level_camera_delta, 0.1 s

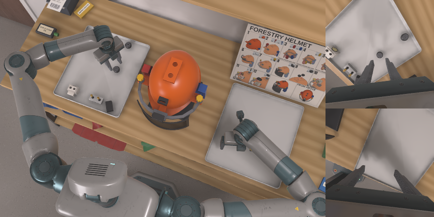R 225 1559 344, 0 100 0, 100 0 -7, 111. L -312 1564 744, 0 100 -1, 77 0 63, 44. Base. Camera 1657, -5 95 32, 100 6 0

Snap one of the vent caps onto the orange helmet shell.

R500500500 L497508510502500500500 B500500500
